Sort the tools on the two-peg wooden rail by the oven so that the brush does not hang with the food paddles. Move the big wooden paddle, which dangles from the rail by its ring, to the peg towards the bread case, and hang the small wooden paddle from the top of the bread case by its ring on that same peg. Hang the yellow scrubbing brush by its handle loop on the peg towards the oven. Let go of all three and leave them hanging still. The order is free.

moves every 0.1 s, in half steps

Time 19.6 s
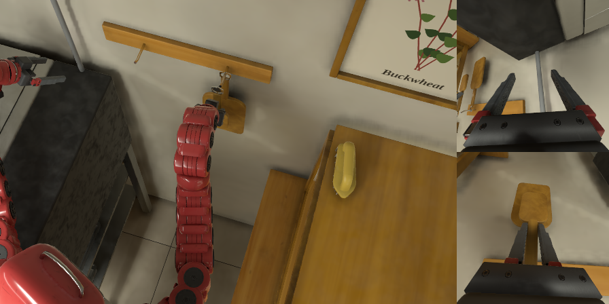C566 R498858439517581556404500529023e484835364 L378854469550570550429500571078e344831391

hold
hold
hold
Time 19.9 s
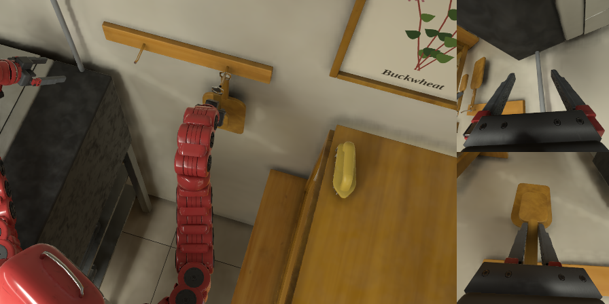C566 R498858439517581556404500529023e484835363 L378854469550570550429500571078e344831391

R502498496
R503498495 L505496496
R506498495 L506496495
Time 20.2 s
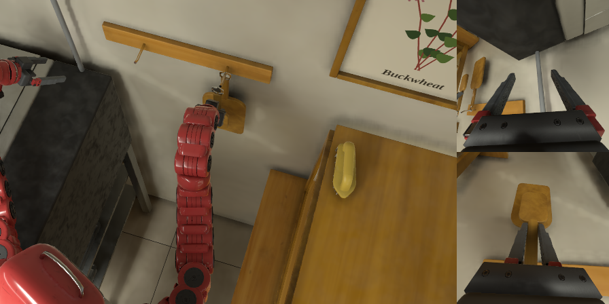C566 R498858439517581556404500529023e484835363 L378854469550570550429500571078e344831391

hold
hold
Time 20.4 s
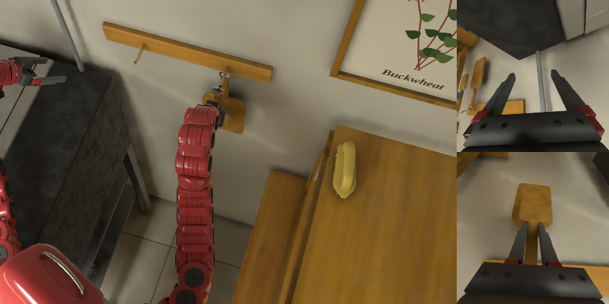C566 R499858438517581556404500529023e484835363 L378854469550570550429500571078e344831391

hold
hold
R505498509502500499500e513488499 Le503494503
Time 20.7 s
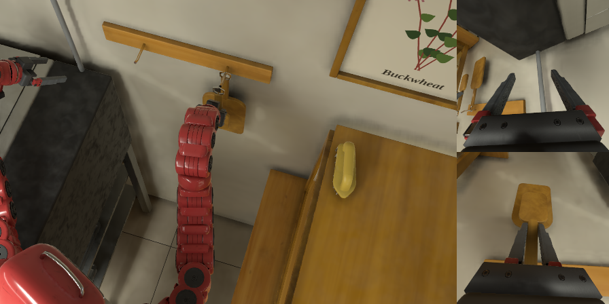C566 R499858438517581556404500529023e484835363 L378854469550570550429500571078e344831391

R509500522e521476500 Le504494505
R513506533
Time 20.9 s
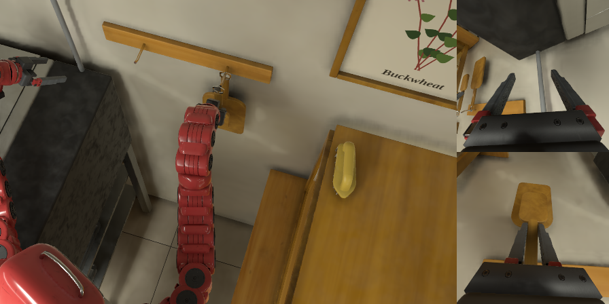C566 R499859440517581555404500529023e485834363 L378854469550570550429500571078e344831391

R516510536
R515512535
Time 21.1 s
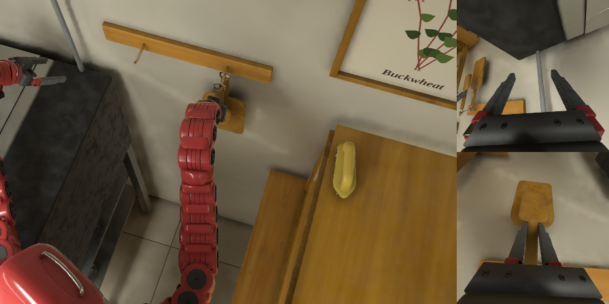C566 R500860443517582555404501529023e487831364 L378854468550570550429500571078e344831391

R512510532
R510514523
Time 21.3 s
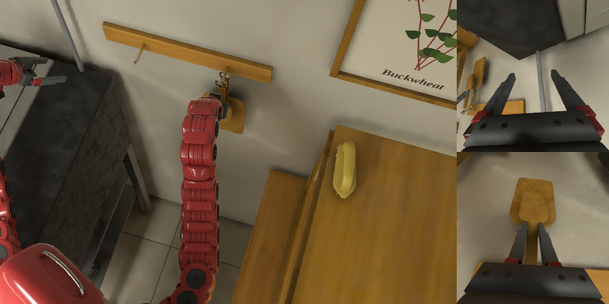C566 R501861446517581555404500529023e488830365 L378854469550570550429500571078e344831391

R506514513
R504510505
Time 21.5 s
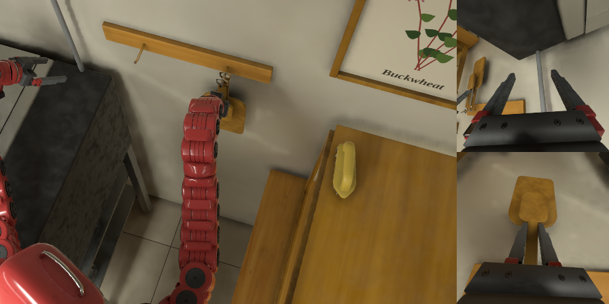C566 R501862447517581556404500529023e488830365 L379854469550570550429500571078e344831391

hold
hold
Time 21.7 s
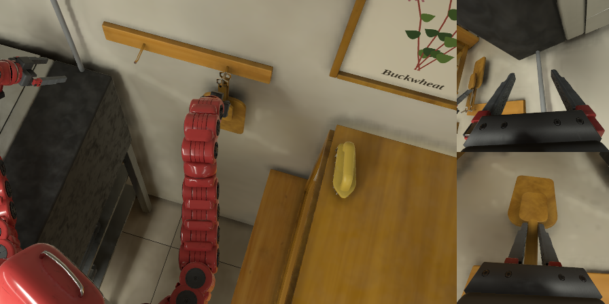C566 R502863448517581556404500529023e488831365 L379854469550570550429500571078e344831391

hold
hold
R500498497500500500519
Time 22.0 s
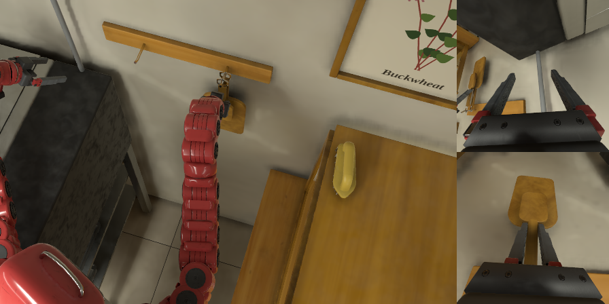C566 R502863448517581556404500529023e488831365 L378854469550570550429500571078e344831391

hold
hold
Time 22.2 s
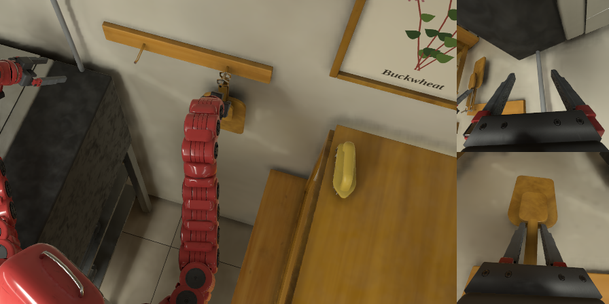C566 R502863448517581556404500529040e488831366 L378854469550570550429500571078e344831391

hold
hold
R502498496
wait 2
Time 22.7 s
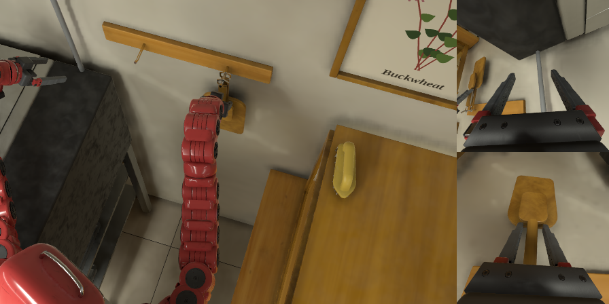C566 R502863448517581556404500529042e488831366 L378854469550570550429500571078e344831391

R495498476
R492496454502502499500
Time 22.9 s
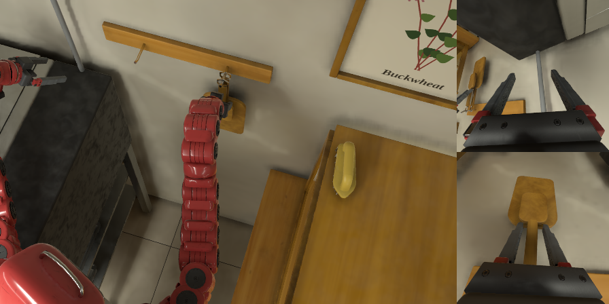C566 R502863448517581556404500529042e488832365 L378854469550570550429500571078e344831391

R500492431508510503500e500548463
R519484422516522510500e502548445
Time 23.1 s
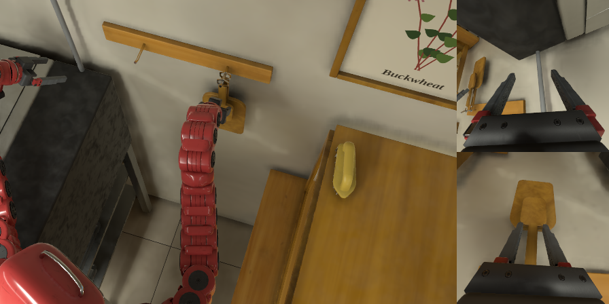C566 R501863442518580557405500531042e487836363 L378854469550571550430500571078e344831391

R546478425526536517500e505548442
R569470436533546522500e490552455
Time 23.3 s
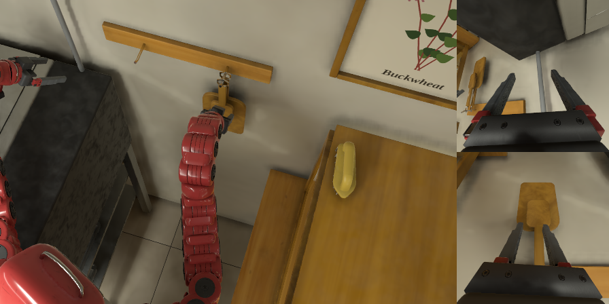C566 R504861437520577561408493539042e487840358 L378854468550571550429500571078e344831391

R586468446538554525500e478554474 L503496497
R595472451539558527500e470556487 L502498499
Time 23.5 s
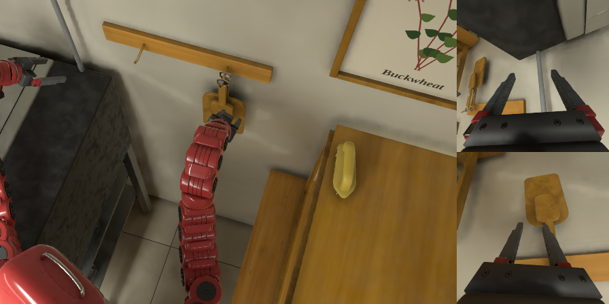C566 R510859433524572566415483550042e485844355 L378854468550571550429500571078e344831391

R598476451542560527500
R600476450544560523500
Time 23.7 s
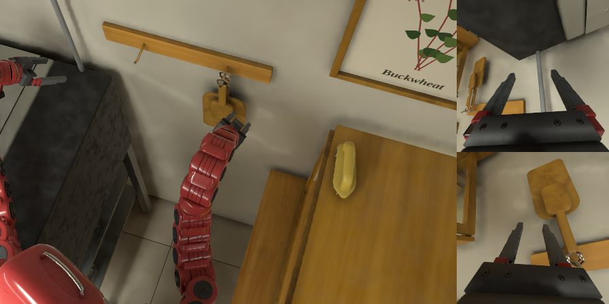C566 R517857430529566569425471559042e483848354 L378854469550571550430500571078e344831391

R600476447545560521500
R598476445546560519500
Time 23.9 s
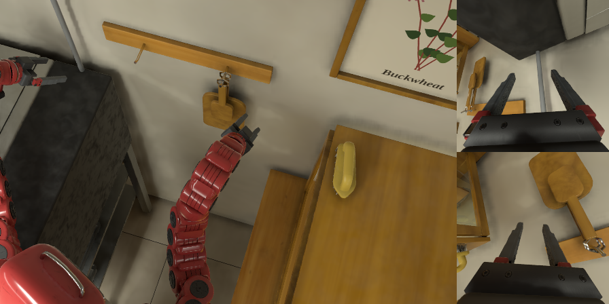C566 R525855426536560572437459566042e480851353 L379854469550571550430500571078e344831391

R597476441547560517500
R595476438549560516497
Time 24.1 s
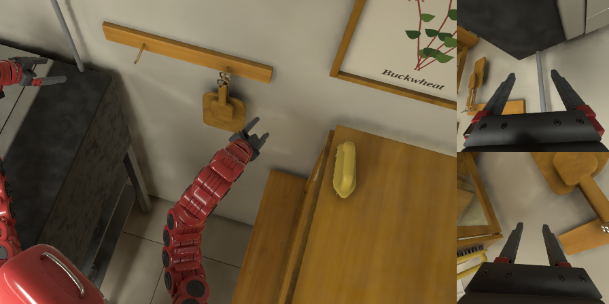C566 R532854422544553572449448569042e478854353 L378854469550570550429500571078e344831391

R593478437550560515500
R592478435553560512500 L503498497
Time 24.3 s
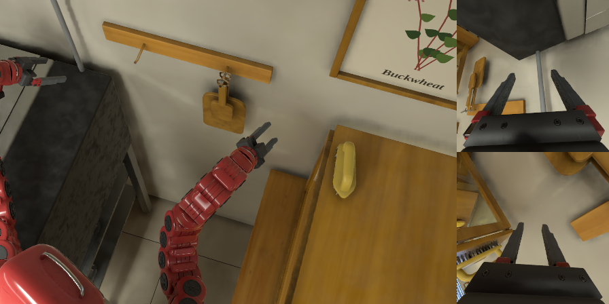C566 R537853419550548572459440569039e476858353 L378854469550571550429500571078e344831391

R589478432552558510500
R590480429553558509500
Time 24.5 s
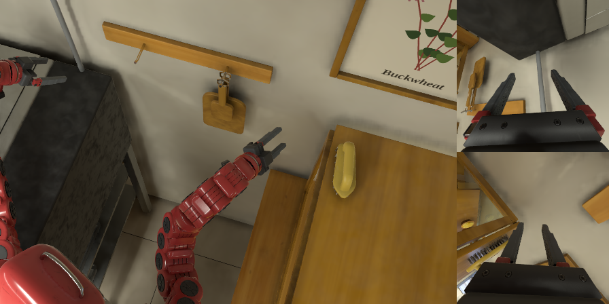C566 R544852414560541569471430566039e475862352 L378854469550570550429500571078e344831391

R587478426553558509500 L502496496
R586478425553558509500
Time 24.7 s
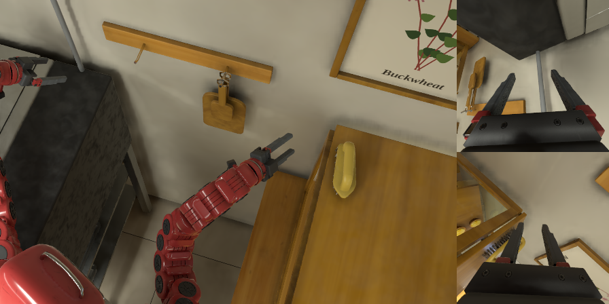C566 R552850408571531563485419557039e474865352 L379854469550570550429500571078e344831391

R583480425555556508500e503544495
R582482423555556508500
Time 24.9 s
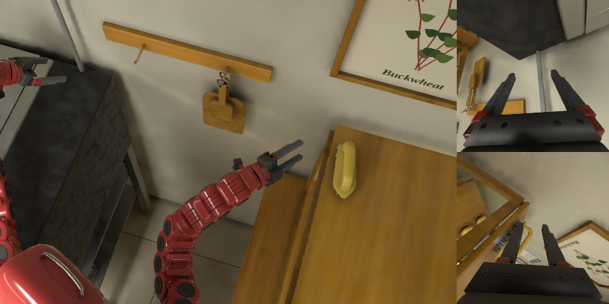C566 R558849403579525557495412547039e475868351 L379854469550570550429500571078e344831391

R580482424556554506500
R577482424553554506500
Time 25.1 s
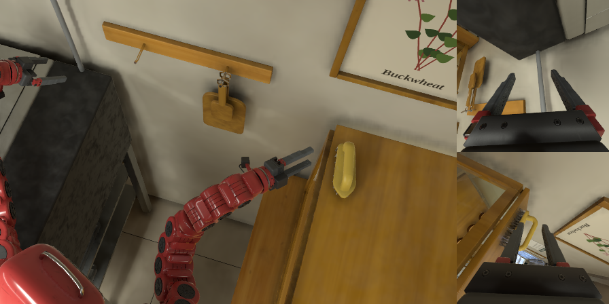C566 R564847397586520548503406534039e476871351 L378854469550570550429500571078e344831391

R568486429551548506500
R562488435545544506500
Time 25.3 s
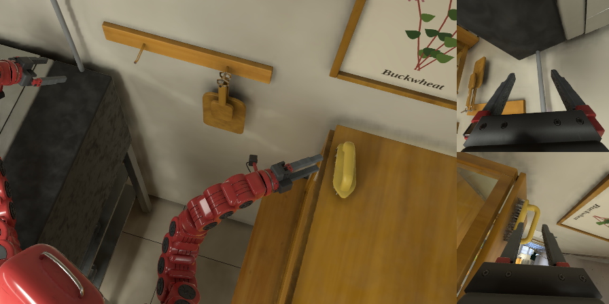C566 R569847392591516539508403521039e478873351 L378854469550570550429500571078e344831391

R552490444540538503500
R544492450532532504500
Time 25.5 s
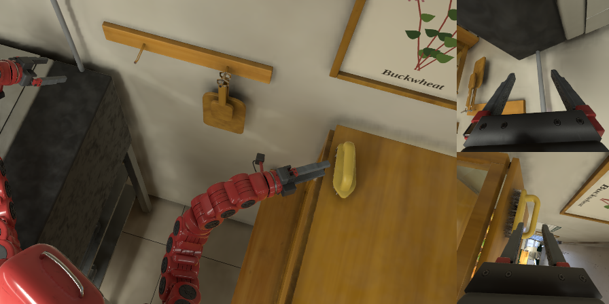C566 R573846388594513531511401510039e481875352 L379854469550570550429500571078e344831391

R532494461525524502500
R522494473517516501500
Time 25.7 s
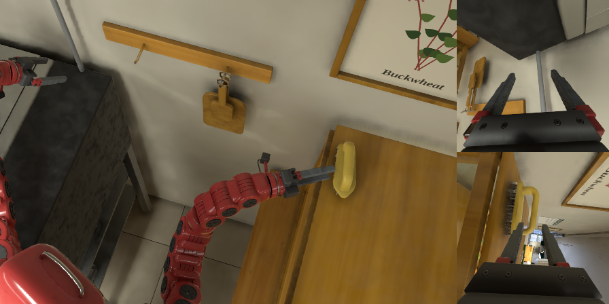C566 R575846386596512527512401504039e483876352 L379854469550570550429500571078e344831391

R514496482511510501500
hold
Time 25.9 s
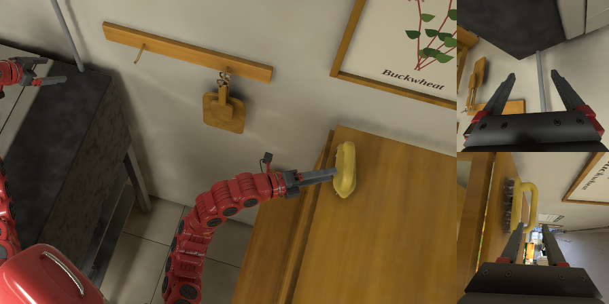C566 R577846384597511524512401500039e484876352 L379854469550570550429500571078e344831391

hold
hold
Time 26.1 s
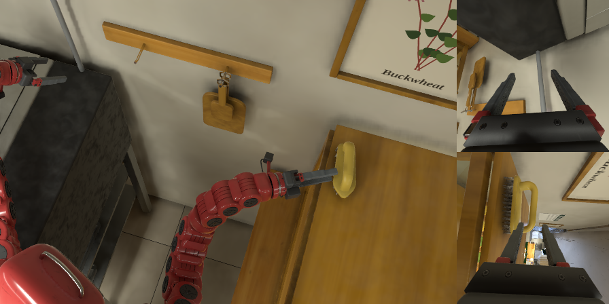C566 R577846384597511523512401498039e484877352 L379854469550570550429500571078e344831391

hold
R518500503500504500497
R536502508500506500496
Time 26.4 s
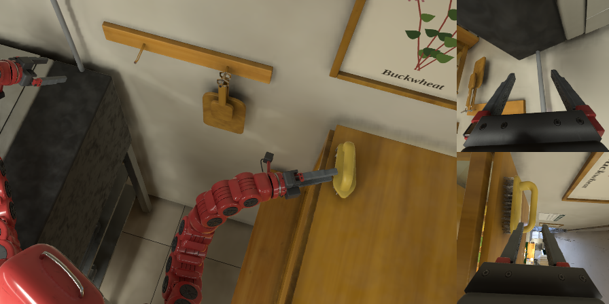C566 R577846384597511523512401498039e485877352 L379854469550570550429500571078e344831391

R556504512500508500500
R566506511
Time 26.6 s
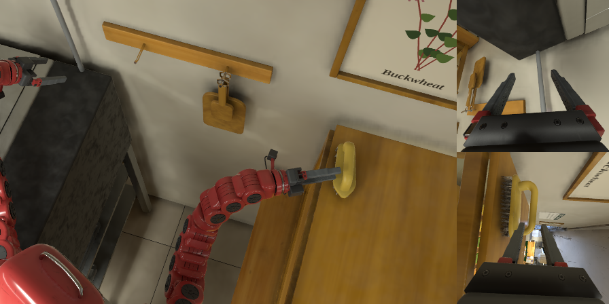C566 R581846385597511520512401498035e488876353 L378854469550570550429500571078e344831391

R563508508
R552508505
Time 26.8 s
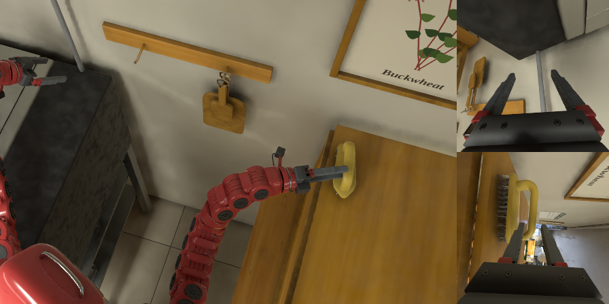C566 R586847386598511518512401498035e493876353 L379854469550570550429500571078e344831391

R535502501
hold
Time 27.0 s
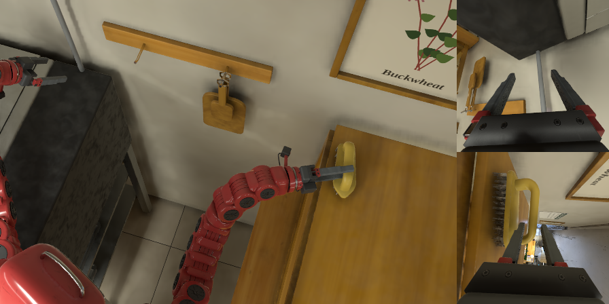C566 R589847387598511518512401498035e496876352 L379854469550570550429500571078e344831391

hold
R502498499500500500465
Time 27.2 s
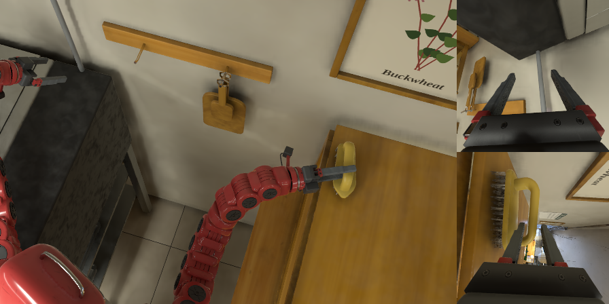C566 R590847387598511519512401498035e497875352 L379854468550570550429500571078e344831391

R500498497
hold
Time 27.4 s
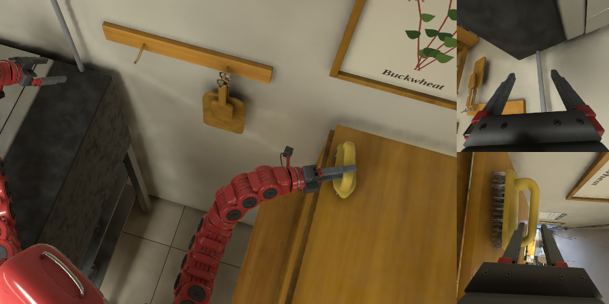C566 R590847387598511519512401498035e497875352 L379854469550570550429500571078e344831391

hold
hold
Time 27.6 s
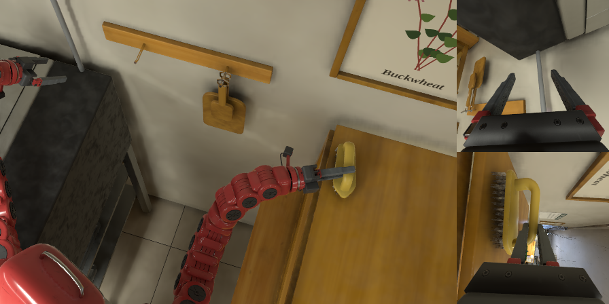C566 R590847387598511519512401498018e497875352 L379854469550570550429500571078e344831391

hold
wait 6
R496476498500498500500
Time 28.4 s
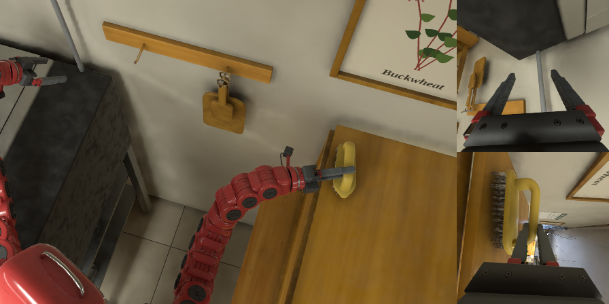C566 R590847387598511519512401498017e497875352 L379854469550570550429500571078e344831391

R489456502500496500500
R457442514500486500500
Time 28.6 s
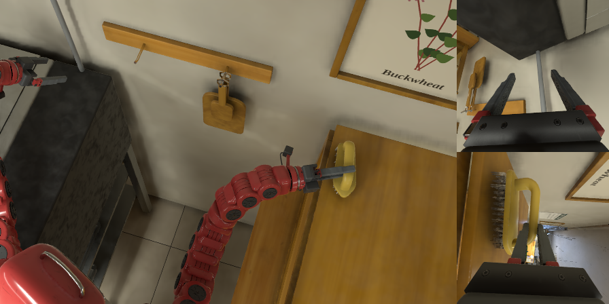C566 R590845387597512519512401498017e497874352 L379854469550571550429500571078e344831391

R419444529498476501500
R376454547498464501500e403470508 Le503494503
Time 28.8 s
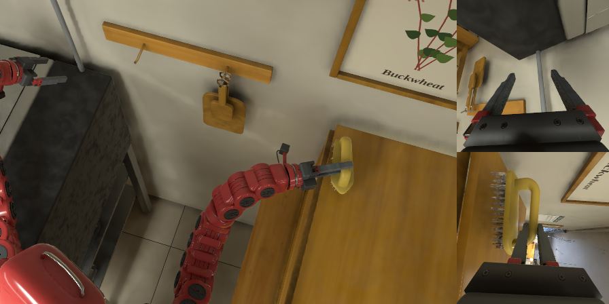C566 R588842388597512522512401499017e494871353 L379854469550571550429500571078e344831391

R349464555496456501500
R332472563496452501500
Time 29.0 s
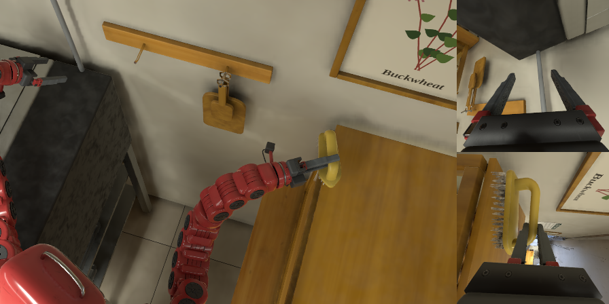C566 R575838393593512534513401501017e485869354 L379854469550571550429500571078e344831391

R326476562496448501500
R323482565496448501500
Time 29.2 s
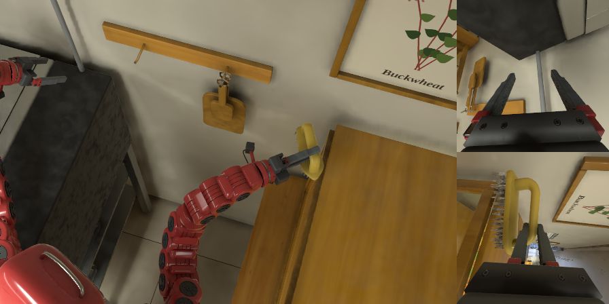C566 R562836398588513547512401504017e475866353 L378854469550571550429500571078e344831391

R323486565497448503500e372464482
R321490566496448501500
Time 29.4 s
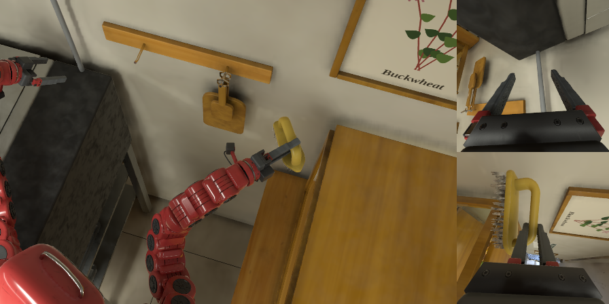C566 R548835403580514558512401507017e465864352 L378854469550571550429500571078e344831391

R321490566497446503500e396476482
R319490566496446501500
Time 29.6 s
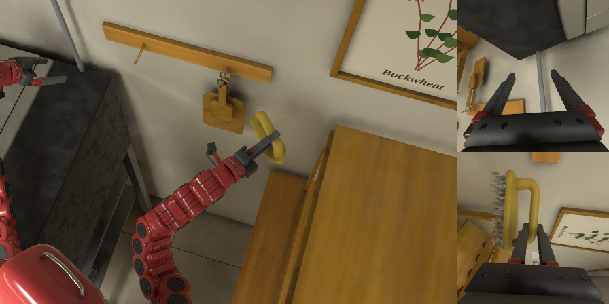C566 R535834409571515568511401510017e456861350 L379854469550571550429500571078e344831391

R318490569496446501500
R318490569497448503500e434490491
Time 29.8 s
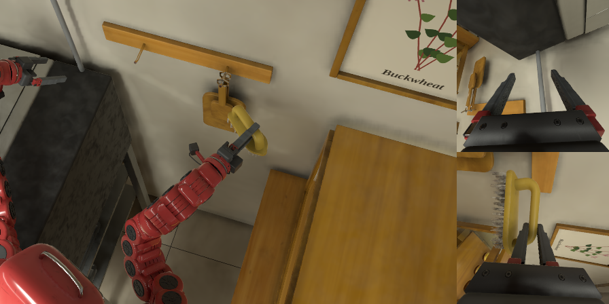C566 R521834414561516578510401512017e449860349 L378854469550570550429500571078e344831391

R321488572498448501500
R321488575498448501500
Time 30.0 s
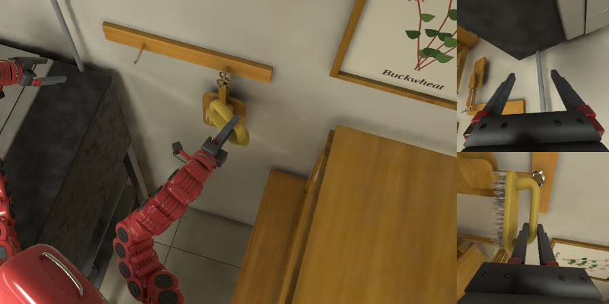C566 R508833419550517585509401514017e444859348 L378854469550571550429500571078e344831391

R323484578500448500500e467500502
R323484578501450502500
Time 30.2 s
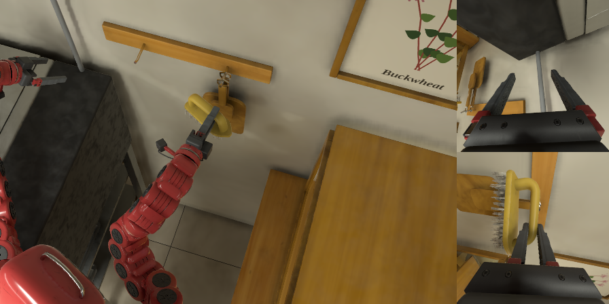C566 R494832426539517591507402516017e440858348 L378854469550571550429500571078e344831391

R325484579504450502500
R327484582504452502500e496506517
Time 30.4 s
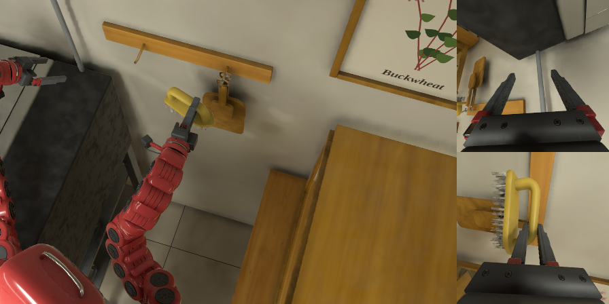C566 R481831432527517595505401516017e438858348 L378854469550570550429500571078e344831391

R334484584505454503500e509506522
R350482581505460503500
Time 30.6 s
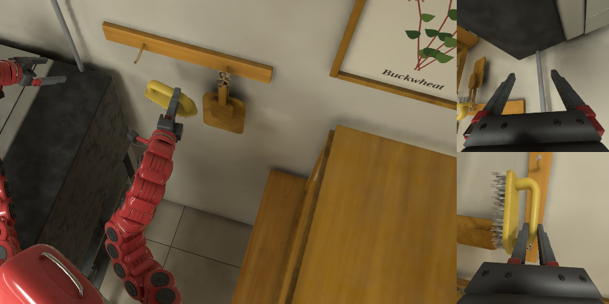C566 R468829439516516597504401515017e438858350 L378854469550570550429500571078e344831391

R366484575507464505500
R390484562507470505500
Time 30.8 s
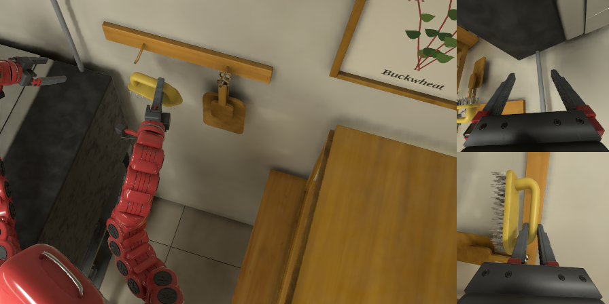C566 R458828445507515599503401515017e439858351 L378854469550570550429500571078e344831391

R409486551507476505500
R433486535505482503500
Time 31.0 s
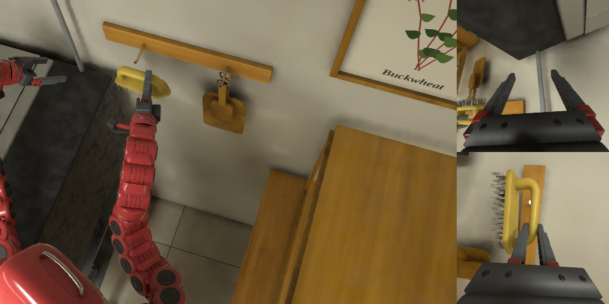C566 R450827450500513599503401513017e440858353 L378854469550570550429500571078e344831391

R455490524504486502500
R474496512
